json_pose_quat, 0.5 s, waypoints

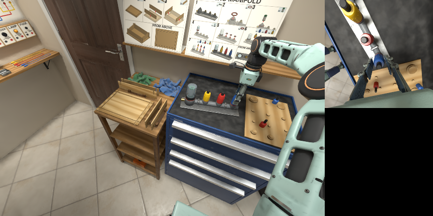R 668 26 94, 0 -1 -100, 100 -2 0, 41. Base. Camera -6 167 608, 63 28 -72, 40 -92 0
{"arm": {"position": [0.668, 0.026, 0.094], "rotation": [0.003, 0.713, 0.701, -0.001], "gripper": 0.041}, "base": [0.000, 0.000, 0.000]}

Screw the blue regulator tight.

{"arm": {"position": [0.668, 0.026, 0.095], "rotation": [0.002, 0.238, 0.971, -0.003]}}
